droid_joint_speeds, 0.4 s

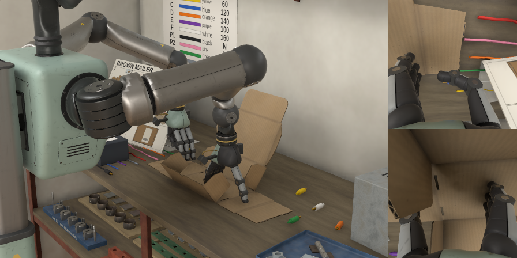R joints 103 17 -119 94 -62 9 77, 544 -74 867, 5 1 -100, -1 100 1, 126, tips 0 -77 145, 23 74 147, 0 74 147, -23 74 147. L joints 109 31 -128 86 -67 15 52, 589 267 891, 0 8 -100, 2 100 8, 39, tips 0 -17 123, 23 -78 144, 0 -74 146, -23 -74 147. Torso joints 713. Base. Camera -546 -1417 1591, 56 77 -30, 81 -59 -1

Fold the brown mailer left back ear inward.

[0.00, 0.00, 0.00, 0.00, 0.00, 0.00, 0.00, 0.07, 0.000, 0.003, 0.001, 0.000, 0.000, 0.000, 0.000, 0.000, 0.000, 0.000, 0.000, 0.000, -0.28, -0.58, -0.05, -1.30, -0.14, 0.46, -0.61, 0.70, 0.000, -0.001, -0.014, 0.000, 0.000, 0.000, 0.000, 0.000, 0.000, 0.000, 0.000, 0.000, 0.001, 0.000, 0.000, 0.000]
